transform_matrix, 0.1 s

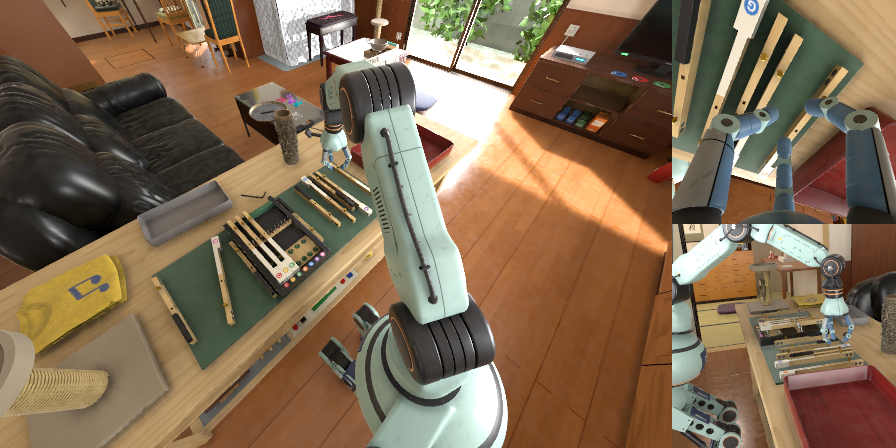R 519 -310 103, 2 0 -100, 0 -100 0, 40, tips 0 -16 147, 29 17 147, -29 17 147. Base. Camera 28 159 673, 41 -40 -82, -70 -71 0
matrix: 1.000 0.000 0.023 0.519 0.000 -1.000 -0.005 -0.310 0.023 0.005 -1.000 0.103; gripper: 0.040; thumb: 0.000 -0.016 0.147; index: 0.029 0.017 0.147; middle: -0.029 0.017 0.147
base: 0.000 0.000 0.000

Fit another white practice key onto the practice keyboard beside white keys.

matrix: 1.000 -0.001 0.019 0.520 -0.001 -1.000 -0.006 -0.354 0.019 0.006 -1.000 0.086; index: 0.030 0.017 0.147
